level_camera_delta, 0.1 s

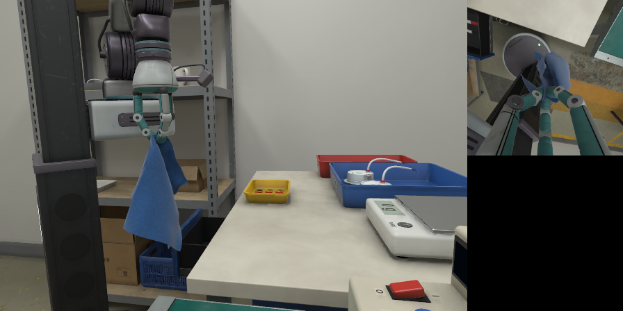R -133 40 545, 0 100 0, -42 0 -91, 0, tips 0 -5 123, 7 4 123, -5 3 122. Camera 987, 0 14 99, 100 3 0

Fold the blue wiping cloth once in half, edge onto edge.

R501521501500508500545t500529476i465481463m533482463
